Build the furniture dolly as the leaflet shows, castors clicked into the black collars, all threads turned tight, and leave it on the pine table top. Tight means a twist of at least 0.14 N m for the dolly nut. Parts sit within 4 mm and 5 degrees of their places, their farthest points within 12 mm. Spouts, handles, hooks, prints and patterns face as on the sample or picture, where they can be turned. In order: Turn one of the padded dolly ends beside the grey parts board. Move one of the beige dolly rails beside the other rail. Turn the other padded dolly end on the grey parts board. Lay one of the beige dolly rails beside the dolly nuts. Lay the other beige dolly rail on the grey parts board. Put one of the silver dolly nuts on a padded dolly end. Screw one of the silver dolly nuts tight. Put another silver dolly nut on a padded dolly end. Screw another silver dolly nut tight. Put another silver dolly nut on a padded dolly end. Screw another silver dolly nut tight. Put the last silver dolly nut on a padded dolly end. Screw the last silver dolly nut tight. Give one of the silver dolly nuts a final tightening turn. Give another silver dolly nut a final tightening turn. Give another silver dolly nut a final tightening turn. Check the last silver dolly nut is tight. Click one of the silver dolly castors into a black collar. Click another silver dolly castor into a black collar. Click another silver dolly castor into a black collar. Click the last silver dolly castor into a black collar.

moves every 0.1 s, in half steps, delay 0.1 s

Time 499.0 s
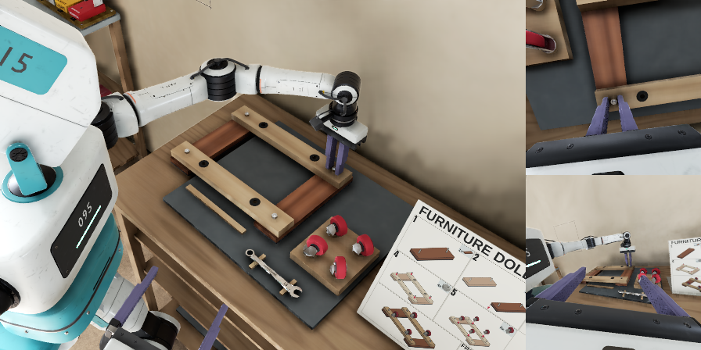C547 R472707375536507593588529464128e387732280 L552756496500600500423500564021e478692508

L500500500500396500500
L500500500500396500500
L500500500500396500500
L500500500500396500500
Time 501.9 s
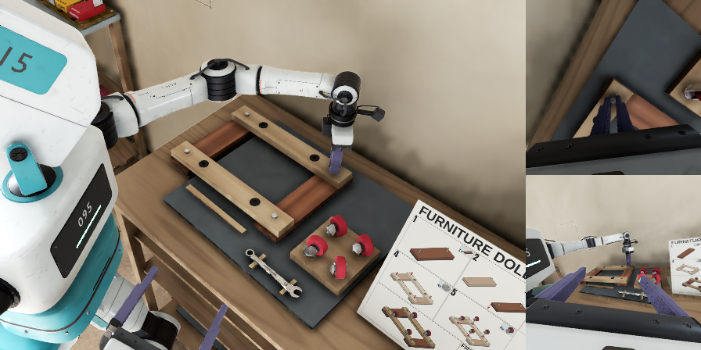C547 R472707375536507593588529464128e387732280 L552756497500600501495501400012e478692508

hold
L501500498498538499500
L501500498498572499500
L501500498500584500500
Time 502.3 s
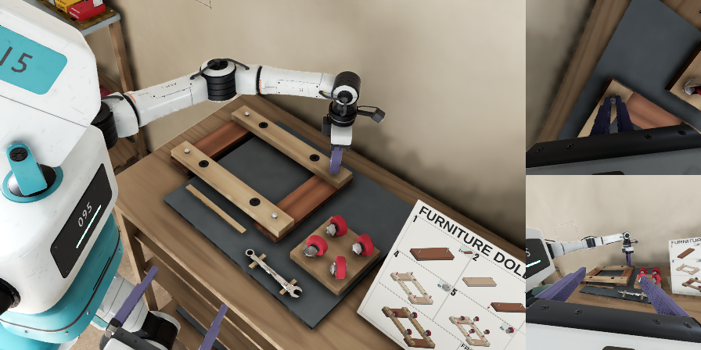C547 R472707375536507593588529464128e387732280 L552756497500600500484500401013e478692508

L501500498502580501504
L499500497500552500500
hold
hold
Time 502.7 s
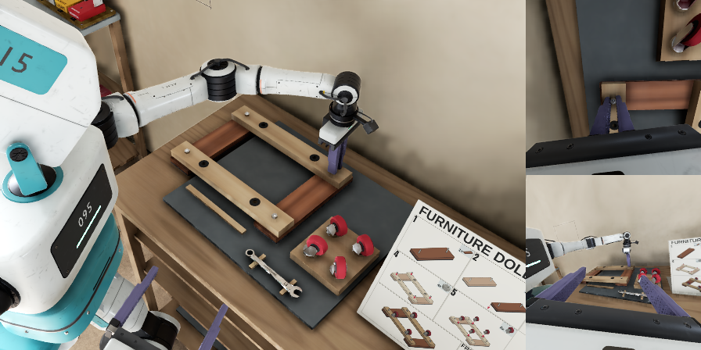C547 R472707375536507593588530464128e387732280 L552756497500600500437500422013e478692508

hold
hold
hold
L499500497499500502510
L499500497499500502509
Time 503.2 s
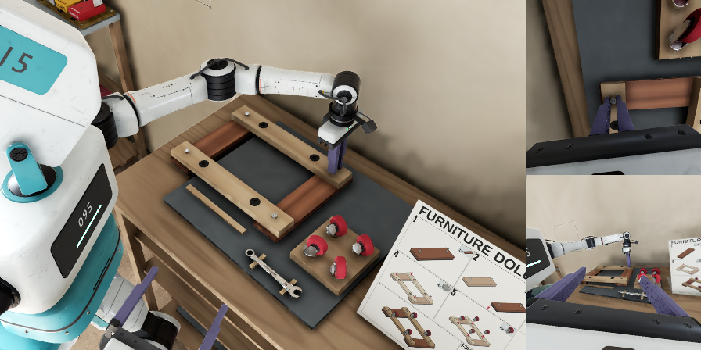C547 R472707375536507593588529464128e387732280 L552756496500600500435500424023e478692508

hold
hold
hold
hold
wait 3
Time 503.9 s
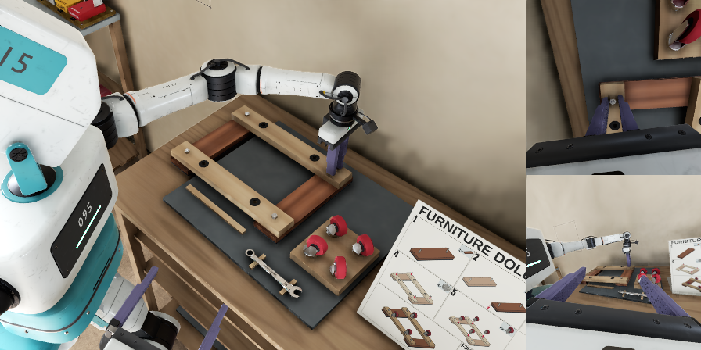C547 R472707375536507593588529464128e387732280 L552756496500600500436500423022e478692507

L499492502
L500484500500498500500
L495474496500496500500
L488470488502492501500
L478468480500484500500
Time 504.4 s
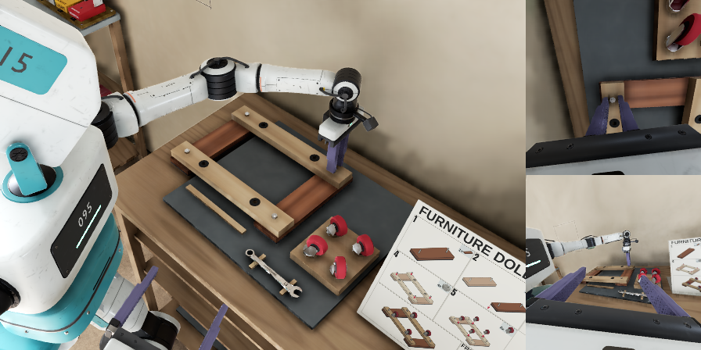C547 R472707375536507593588530464128e387732280 L552752496500600500437500422022e478690508

L470472469500476500500
L460482461500470500500
L455490454500466500500
L451492452499464502500
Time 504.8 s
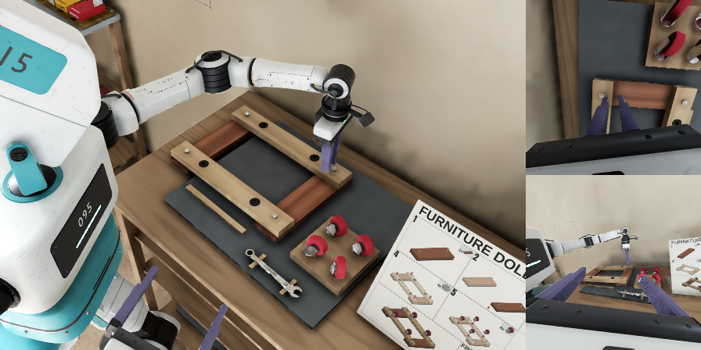C547 R472707375536507593588530464128e387732280 L545747490500600500451501413022e474689512

L452494451499464502500
L452496451499462502500
L451496452499462502500e485494513
L451498452499464502500
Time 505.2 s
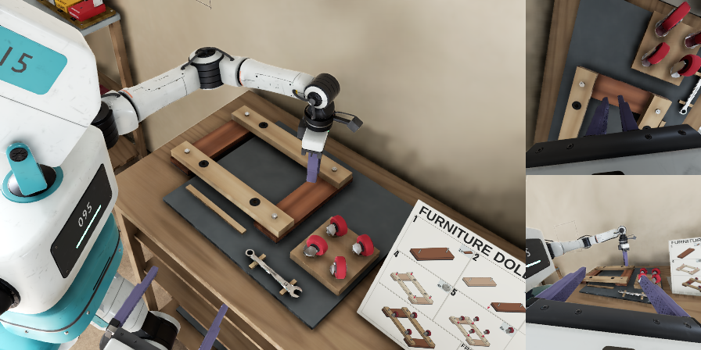C547 R472707375536507593588530464128e387732280 L535745479500600501476501403022e471689516

L452498451500464500500
L452498451498462499500
L451498452497462501500
L453502453499464502500
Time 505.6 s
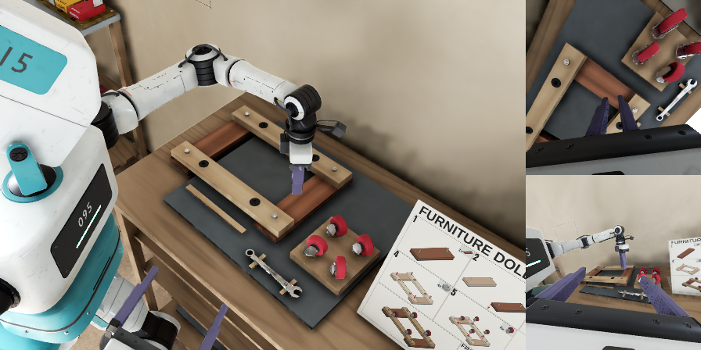C547 R472707375536507593588530464128e387732280 L524745468501600501504501400022e469689519

L455504454499464502500
L457502457499468502500
L463502464499472502500
L474504474500480500500
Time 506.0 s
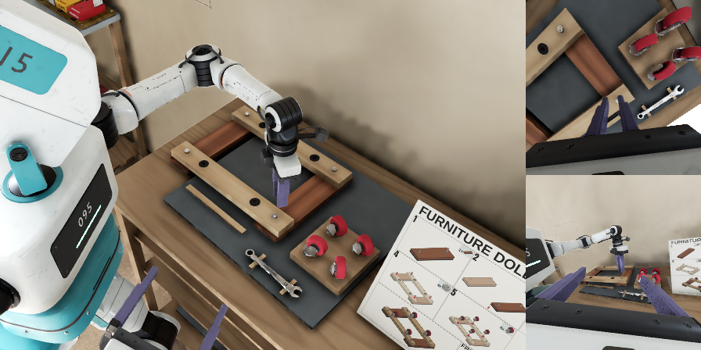C547 R472707375536507593588530464128e387732280 L514745459500600500530500404022e469689518

L485504485500488500500
L492502492
L497500497499498502500
L500500500
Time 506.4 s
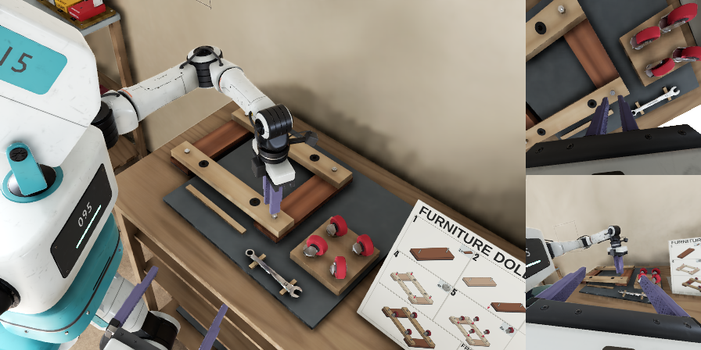C547 R472707375536507593588529464128e387732280 L510746455500600500539500408022e470689517

hold
hold
hold
hold
L502502501500496500500
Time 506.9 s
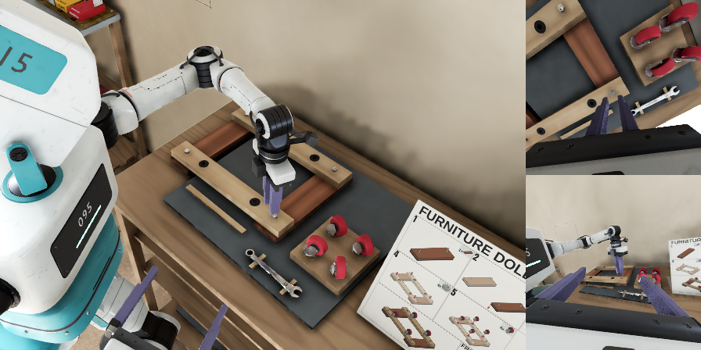C547 R472707375536507593588529464128e387732280 L510746455500600500540500408022e470689517

L502506501500490500500
L504512502500482500500
L505516504500474500500
L507518505500470500500
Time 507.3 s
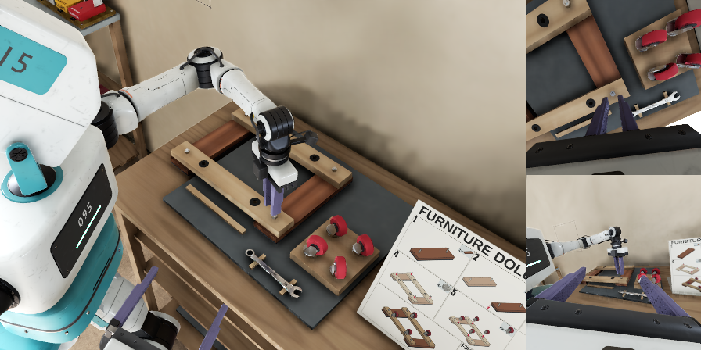C547 R472707375536507593588529464128e387732280 L511748455500600500549500413022e470690517

L507518505500468500500
L505520504500472500500
L504520502501476498500
L504520502501484498500
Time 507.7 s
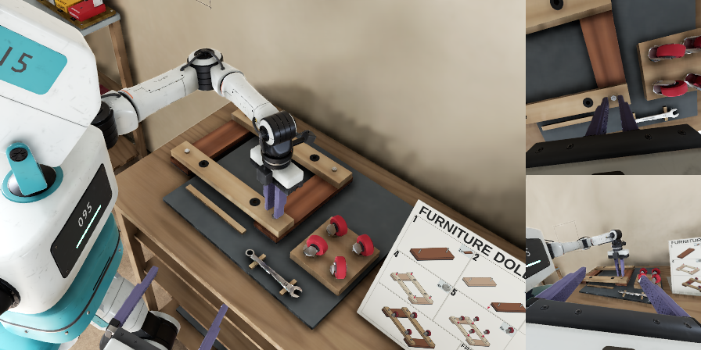C547 R472707375536507593588529464128e387732280 L512752456500600500567500426022e470691518

L502518501500492500500
L501514503
L500510500
hold
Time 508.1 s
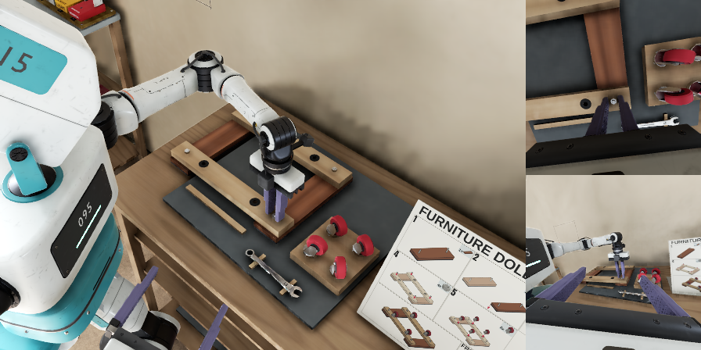C547 R472707375536507593588529464128e387732280 L512755456500600500571500430022e470693518

hold
L500500500500500500494
hold
L500500500500500500494
L500500500500500500494
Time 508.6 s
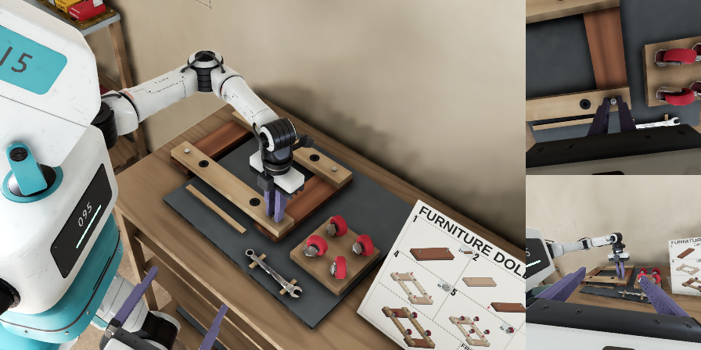C547 R472707375536507593588529464128e387732280 L512756456500600500571500430016e470693518

L500500500500500500494
hold
L500500500500500500494
hold
L500500500500500500496
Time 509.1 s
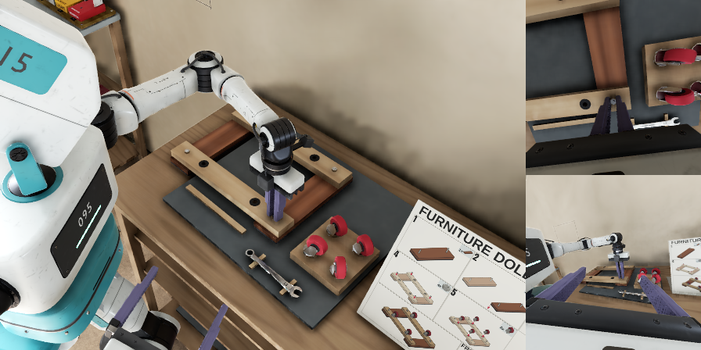C547 R472707375536507593588529464128e387732280 L512756456500600500571500430012e470693518

hold
L500500500500500500496
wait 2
L500500500500534500500e499492502
L500500500500570500500
L500500500500584500500
L500500500500578500500
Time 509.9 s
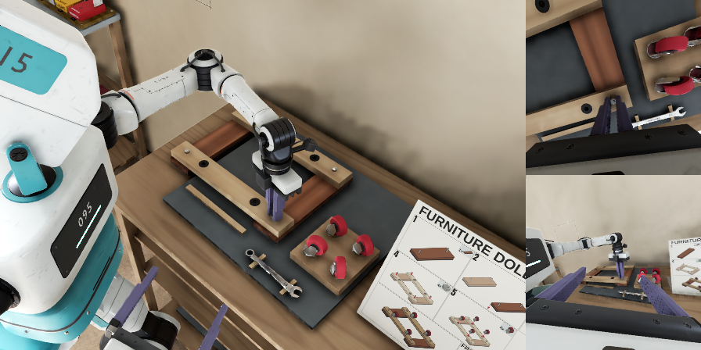C547 R472707375536507593588530464128e387732280 L512756456500600500552500414012e470692518

L500500500500550500500
L499500502500520500500
hold
hold
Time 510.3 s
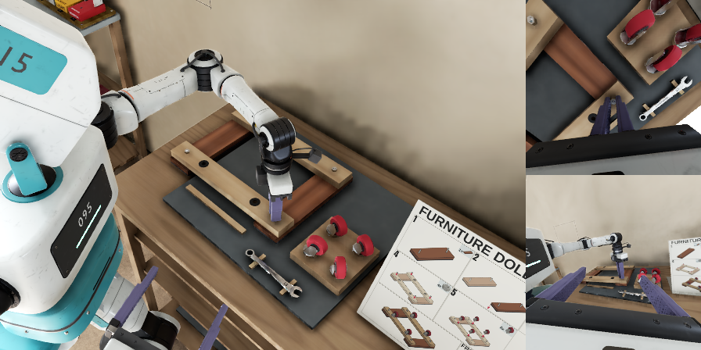C547 R472707375536507593588529464128e387732280 L512756456500600500517500402012e469692518

L499500502502538501500
L499500502502572501500
L499500502502584501500
L499500502502580501504
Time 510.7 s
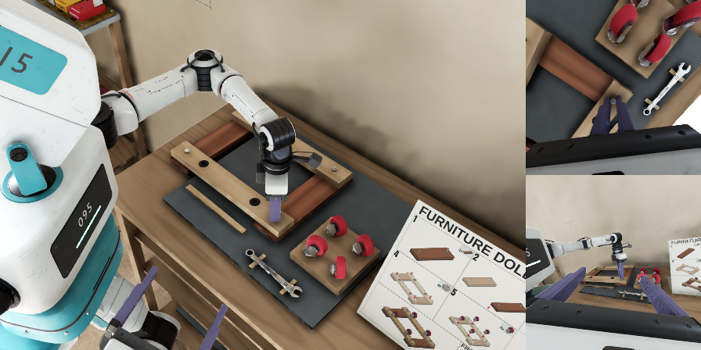C547 R472707375536507593588530464128e387732280 L512756456500600500492500400013e469693518

L499500502500550500500
L501500503500518500500
hold
hold
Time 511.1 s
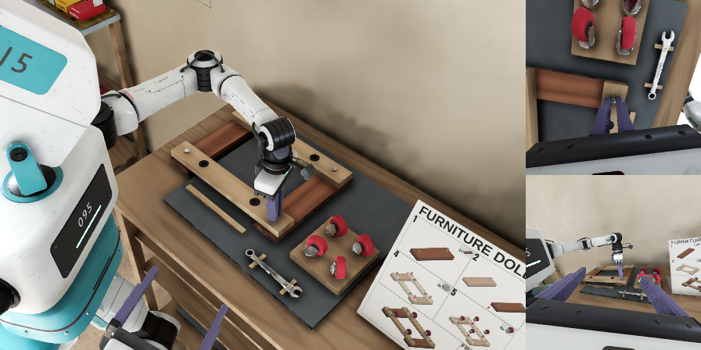C547 R472707375536507593588529464128e387732280 L512756456500600499455500411013e469693518

hold
hold
L501502503502538501500
L501502503502570501500e503492497
L501500503500552500504
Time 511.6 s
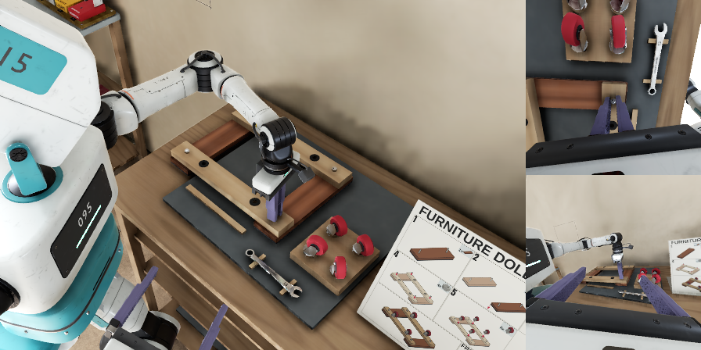C547 R472707375536507593588529464128e387732280 L512756456499600500438499421012e469693518

hold
L502500501501504498500
hold
hold
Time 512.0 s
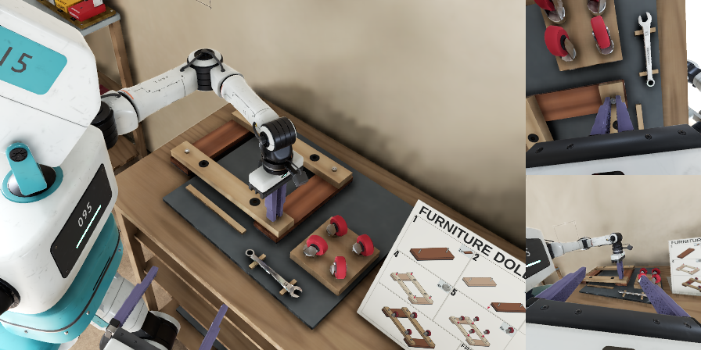C547 R472707375536507593588529464128e387732280 L512756456500600500428499431012e469692518

hold
hold
L501500503500536500500
L502500501500572500500
L502500501500584500500
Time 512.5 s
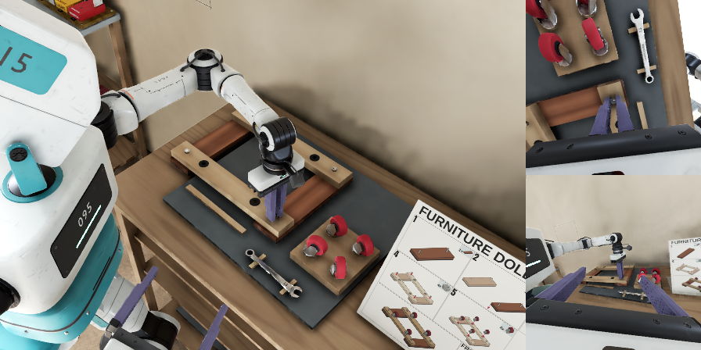C547 R472707375536507593588529464128e387732280 L512756456499600500417499445013e469692518

L502500501501580498500
L502500501501550498504
L502500501500518500500
hold
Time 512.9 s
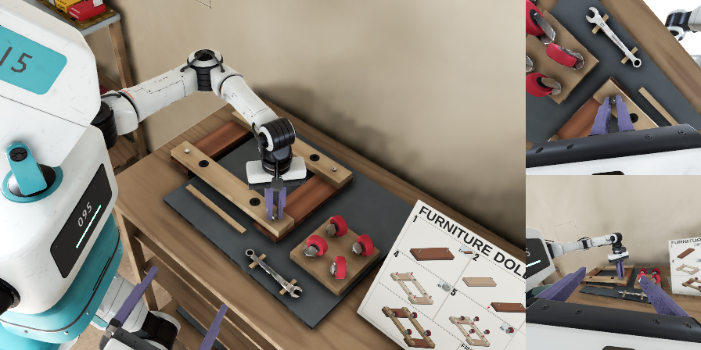C547 R472707375536507593588529464128e387732280 L512756456500600500401500486013e469692518

hold
hold
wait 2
L502500501500500500510
L502500501500500500509
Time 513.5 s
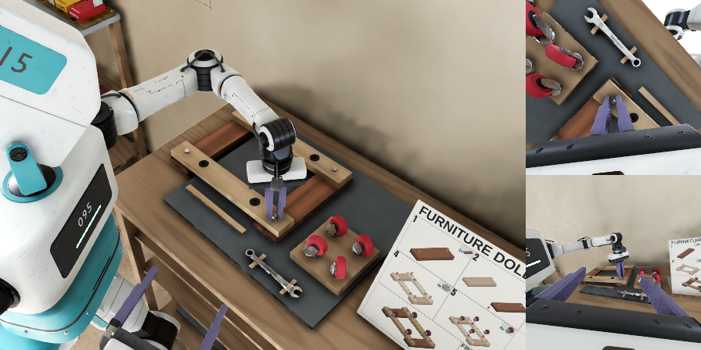C547 R472707375536507593588529464128e387732280 L512756456500600500401500487023e470692518

hold
hold
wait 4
L500494500
L500486500
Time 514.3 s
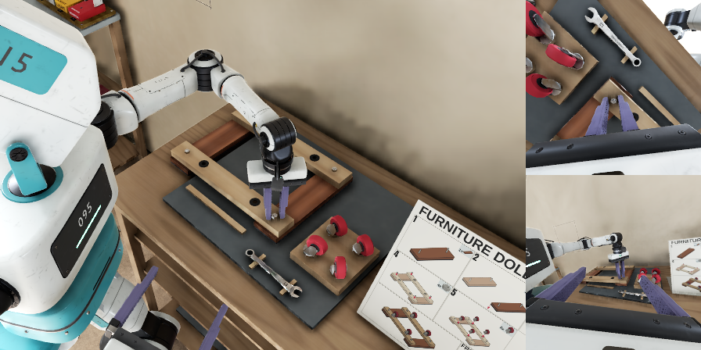C547 R472707375536507593588529464128e387732280 L512755456500600500401500487022e470692518

L504474500496500498500
L512468498492498499524
L522466501486494498500
L532468501480492496500
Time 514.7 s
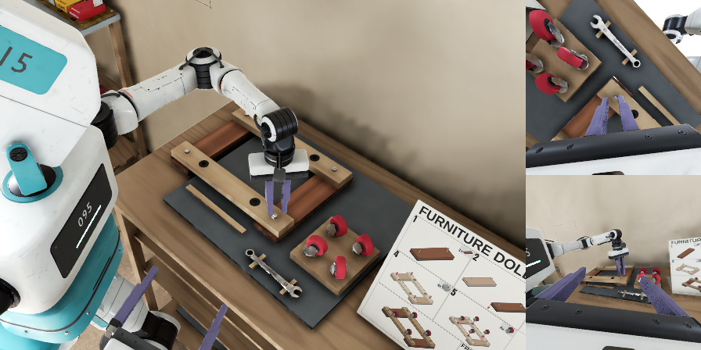C547 R472707375536507593588529464128e387732280 L514750456501600496401500486022e469691518

L540474498474490495500
L547480497469490495500
L553484499468490493500
L554486502467488490500
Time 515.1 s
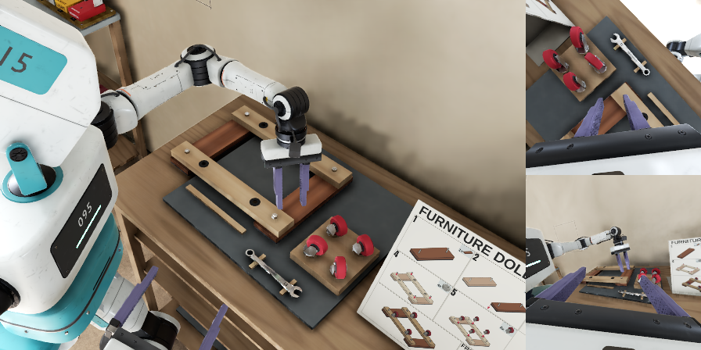C547 R472707375536507593588529464128e387732280 L523744456505597476402500479046e466691522

L552488501467488490500
L555488500467488490500
L555490500467488490500
L552492501470488489500
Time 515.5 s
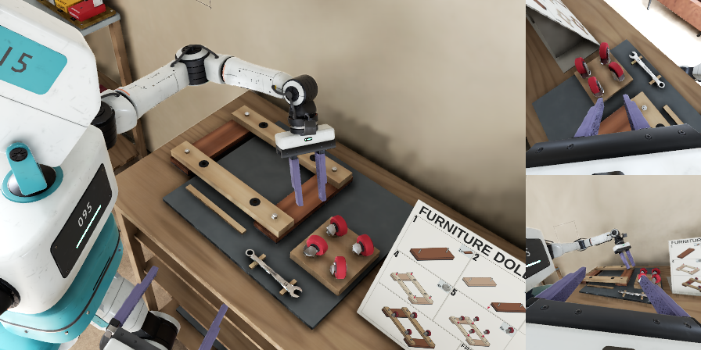C547 R472707375536507593588530464128e387732280 L535741456514587454405500470046e462693525

L547494503472488488500
L539496502476490490500
L528498501483494493500
L519498502491496496500
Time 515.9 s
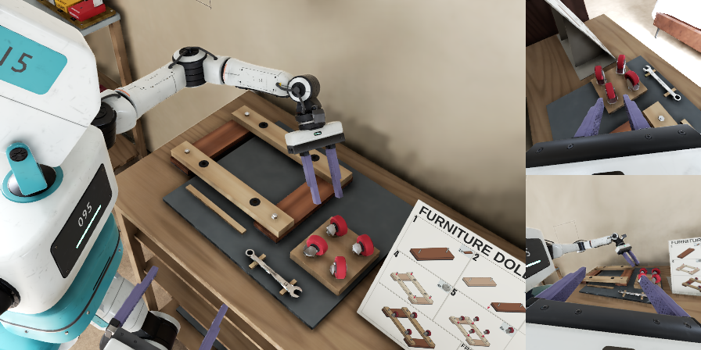C547 R472707375536507593588529464128e387732280 L544740456524575439407500463046e459696527

hold
L502500501498498499500
hold
L500500500500500500500
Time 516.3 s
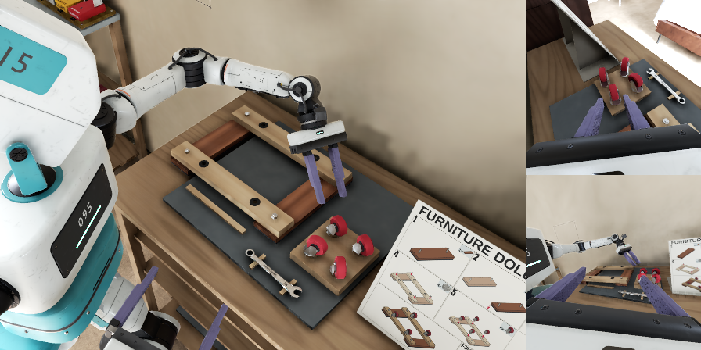C547 R472707375536507593588529464128e387732280 L546740456526573437408500461046e459697527

hold
hold
hold
L500508496e500496500
L501518492500498500500e500498500
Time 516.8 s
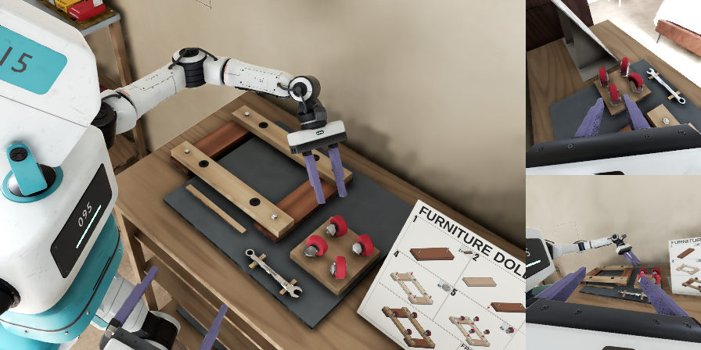C547 R472707375536507593588529464128e387732280 L546740456526573437408500461046e459697527

L502528486500494500500e500504500
L504538480500494500500e503508497
L506544476500496500500
L509542475500496500500
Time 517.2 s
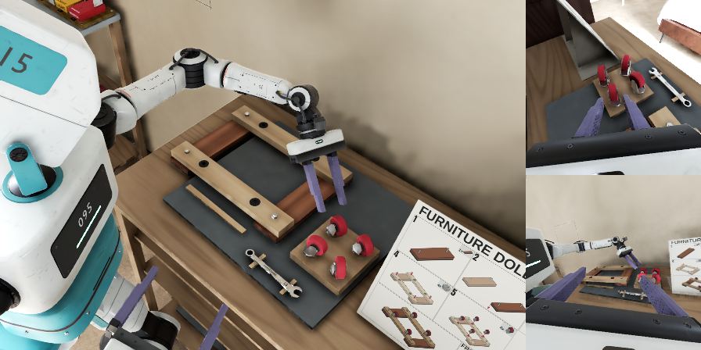C547 R472707375536507593588530464128e387732280 L547746453528573438409500459046e459697526

L510538478
L511534481
L508524486
L504514491
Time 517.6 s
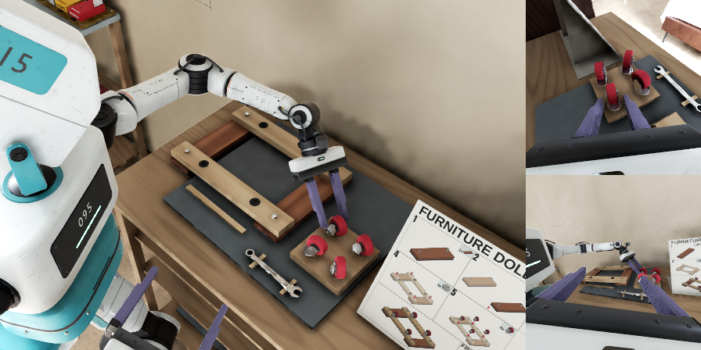C547 R472707375536507593588529464128e387732280 L549754449529573439410500457046e462700524

L502506496
hold
hold
L500500500500500500460
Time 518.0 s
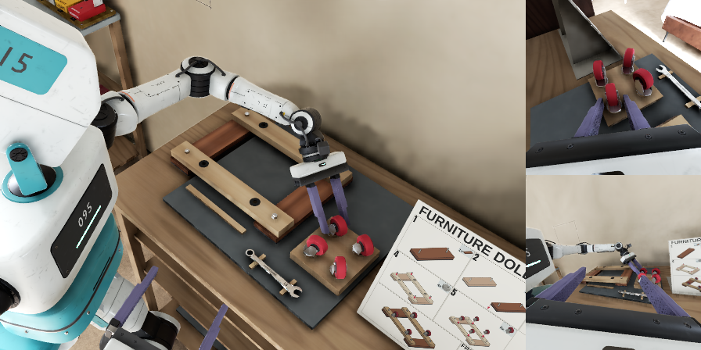C547 R472707375536507593588529464128e387732280 L549757447529573439410500457046e463701523

L500500500500500500460
L500500500500500500460
hold
L499500502500500500472
hold
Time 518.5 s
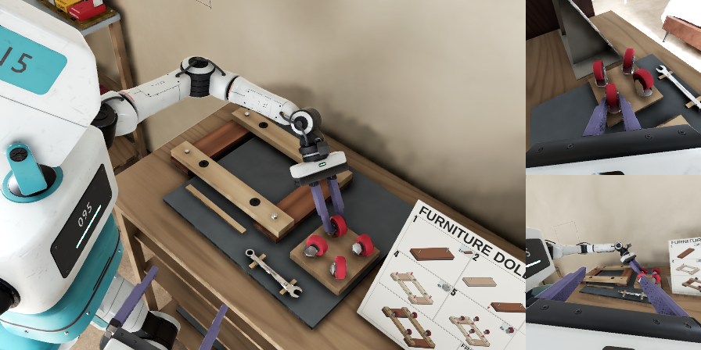C547 R472707375536507593588529464128e387732280 L549756447529573439410500457028e463701523

L500500500
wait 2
L500498500
L500492500
L500482500
L499474502
L500468511500498500500
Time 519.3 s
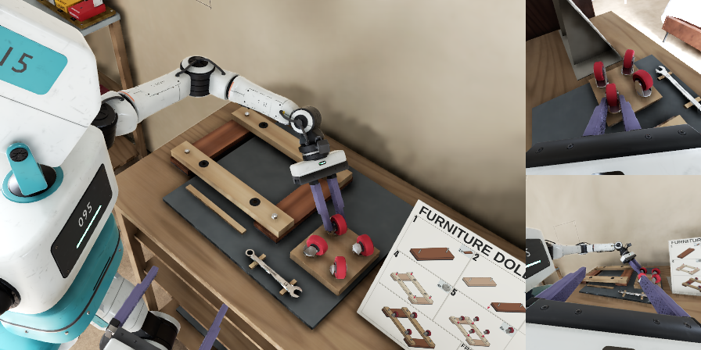C547 R472707375536507593588530464128e387732280 L549755447529573439410500457028e463700523

L500462526500494500500
L497460551498490499500
L496464570498486499500
L495470592498482499500
